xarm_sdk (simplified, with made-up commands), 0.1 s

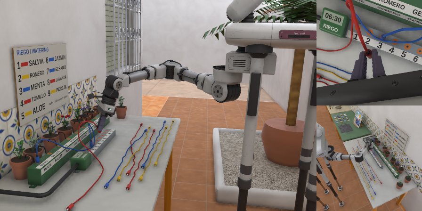R 791 192 141, 24 22 -95, 68 -74 1, 12. Base. Camera 89 1435 592, 31 -92 -23, -95 -32 2
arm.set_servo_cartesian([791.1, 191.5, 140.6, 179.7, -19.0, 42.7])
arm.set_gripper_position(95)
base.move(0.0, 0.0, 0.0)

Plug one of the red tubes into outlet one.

arm.set_servo_cartesian([795.9, 217.7, 132.8, 179.5, -26.2, 36.3])
arm.set_gripper_position(0)
